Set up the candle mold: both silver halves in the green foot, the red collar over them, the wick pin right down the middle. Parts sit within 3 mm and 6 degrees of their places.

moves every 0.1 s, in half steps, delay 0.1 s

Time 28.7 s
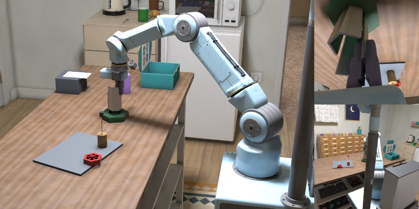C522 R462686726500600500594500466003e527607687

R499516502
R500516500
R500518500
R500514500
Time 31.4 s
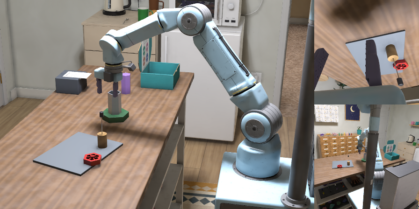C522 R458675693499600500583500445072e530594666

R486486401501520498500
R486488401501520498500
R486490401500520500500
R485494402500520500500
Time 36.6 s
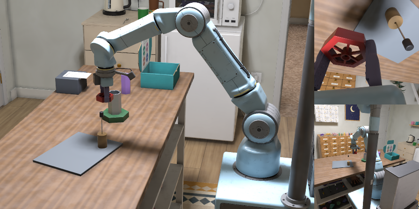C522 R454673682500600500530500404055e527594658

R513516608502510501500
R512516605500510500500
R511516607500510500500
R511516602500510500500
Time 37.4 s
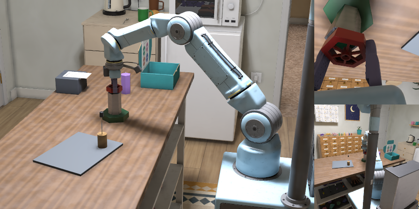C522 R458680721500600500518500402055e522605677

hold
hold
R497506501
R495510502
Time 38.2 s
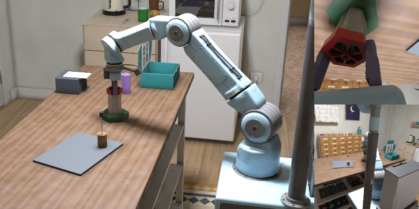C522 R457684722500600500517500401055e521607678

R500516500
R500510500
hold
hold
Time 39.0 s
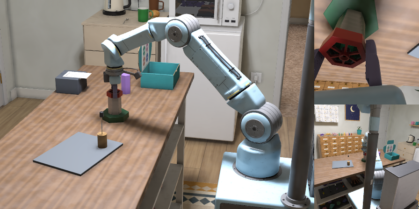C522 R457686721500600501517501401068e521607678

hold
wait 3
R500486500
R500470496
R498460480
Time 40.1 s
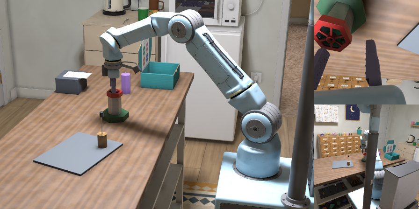C522 R456676710499600501516501401047e524600668

R487488397
R488488399498504499500
R486488399498504499500
R486490399500506500500
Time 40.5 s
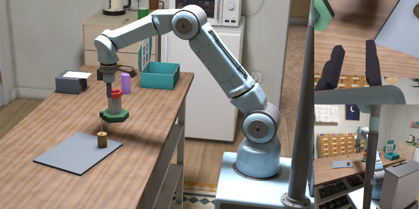C522 R454674687499600500512500401034e526595657

R489490398501506498500
R488492399
R488494404498504499500
R489498424
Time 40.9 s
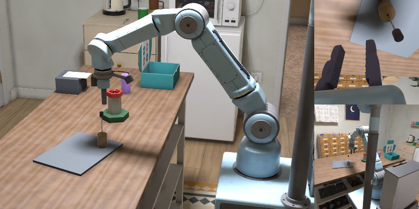C522 R452672665500600501509501400034e526592647

R492500447500502500500
R496500472
hold
hold
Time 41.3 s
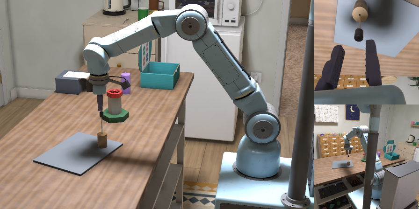C522 R451672655500600501507501400034e526592644

hold
hold
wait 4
R501508503
R502518505500502500500
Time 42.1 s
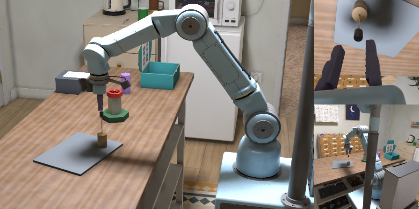C522 R451673655500600500507500400034e526592644

R502526505
R500530504
R500526504
R500518504500500500466
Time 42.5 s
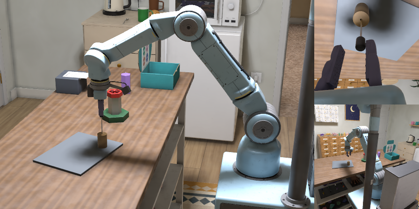C522 R451678656500600500506500400034e524594645

R500508504
R500502504
hold
R499500502
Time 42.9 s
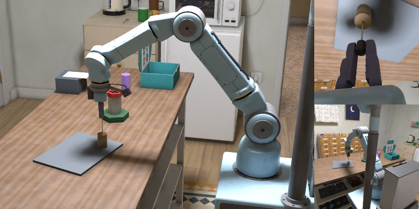C522 R451679657500600500506500400013e524594645

hold
hold
R500484500
R500466500
R500446500
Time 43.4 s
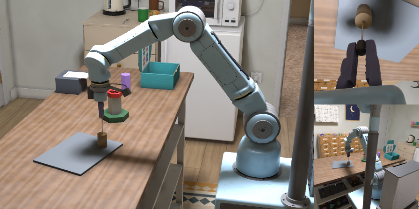C522 R451677657500600500506500400013e525593645

R500436504
R502436520
R504446543
R506462568
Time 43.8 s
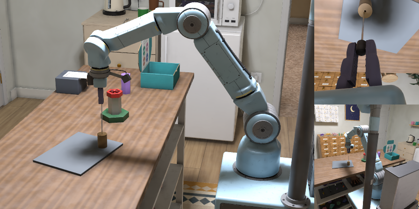C522 R451664660500600500506500400013e529591646

R508472584
R510476593
R510478595
R510478595
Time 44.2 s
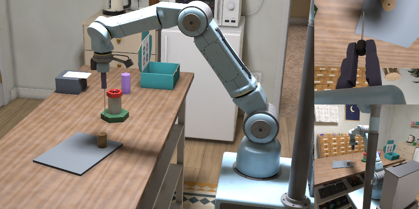C522 R453657679500600500506500400013e529592655

R509476593
R509476593
R510478595
R510480595
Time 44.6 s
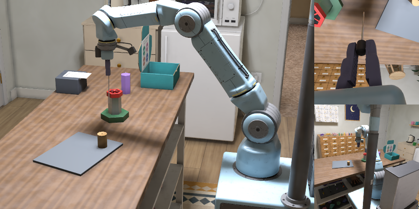C522 R455651702500600500506500400013e527596664

R509482593
R508490588500498500500
R508498584
R507504561
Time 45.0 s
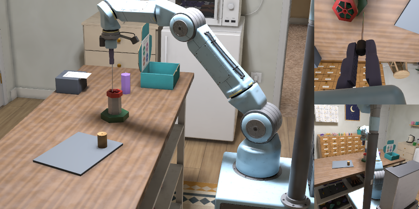C522 R456649720500600500507500400013e523604676

R502508536
R501504513
hold
hold
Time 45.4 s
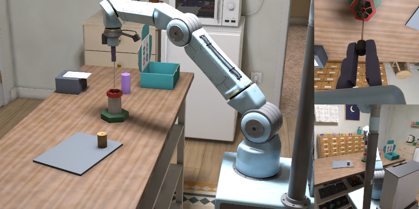C522 R457650727500600500507500400013e522607679

hold
hold
R500500500
R500504500
R497510501501502498500
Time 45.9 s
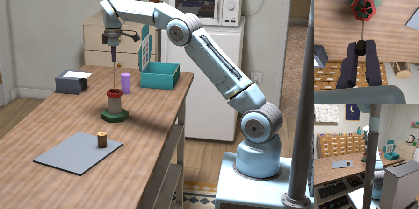C522 R457650727500600500507500400013e522607679

R497516501
R498522499501502498500
R500532500
R500546500
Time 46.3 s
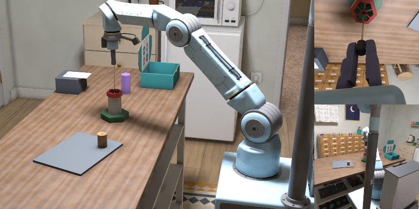C522 R456655727501600501505501400013e522607679

R500560500
R499568502
R499572502
R500570500
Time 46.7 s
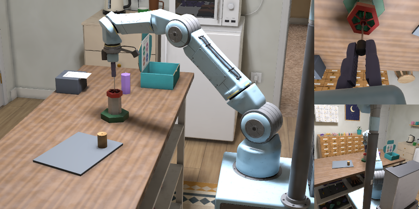C522 R456669727502600501506500400013e521608679

R500560500
R500542500
R500526500
R500518500
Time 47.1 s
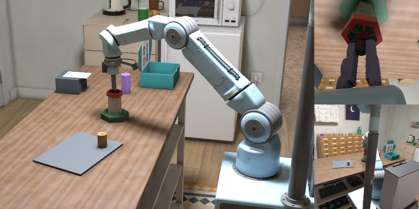C522 R456680727501600501506501400013e520610680

R500512500
hold
hold
R501500498500500500513
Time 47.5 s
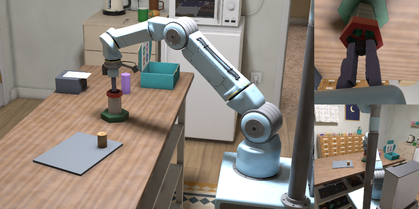C522 R456681727501600501506501400013e520610680

R500500494
hold
hold
hold
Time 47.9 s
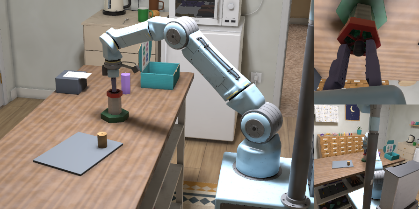C522 R456681726501600501506501400026e520610680

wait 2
R500486500
R500472500500500500540
R503456499500500500540
R507448494500500500540
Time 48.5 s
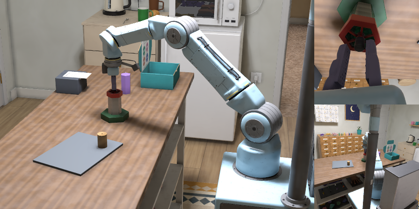C522 R456677726501600501506501400032e521608679

R521446485500500500534
R534448475
R547452466
R550456463
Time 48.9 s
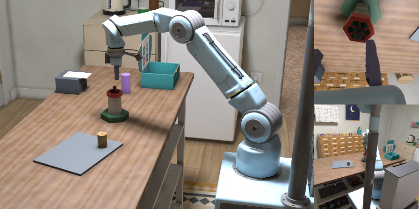C522 R463664721501600501505501400072e528599674

R544466469
R531476478
R515488489
hold
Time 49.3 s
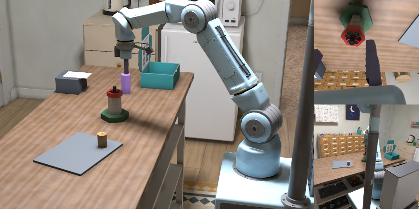C522 R470658716501600501506501400072e535592669

hold
hold
hold
R500500500
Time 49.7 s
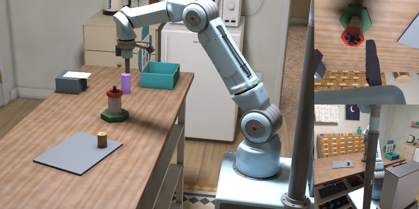C522 R471658716501600501506501400072e535592669

hold
hold
hold
hold
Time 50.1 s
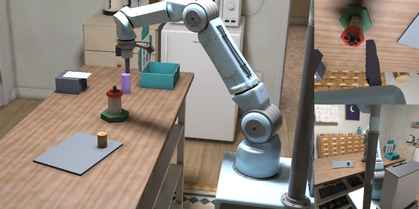C522 R471658716501600501506501400072e535592669

hold
hold
hold
hold
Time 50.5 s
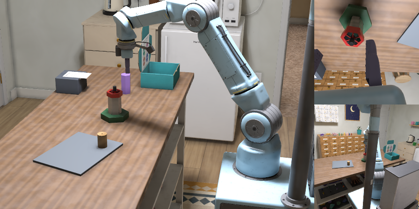C522 R471658716501600501506501400072e535592669

done
